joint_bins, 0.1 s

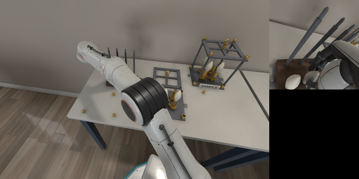R joints -64 45 59 -69 92 70, 507 582 916, 5 -2 -100, 92 -40 5, 25, tips 21 42 176, 34 88 178, 9 88 177, -14 57 87, -30 57 79. Torso joints 424. Base. Head 27 49. Camera 11 194 1487, 58 29 -76, 45 -89 0

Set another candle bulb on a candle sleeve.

130 118 139 131 119 124 18 128 128 128 128 128 128 128 128 128 128 128 127 127 129 127 128 128 128 128 128 128
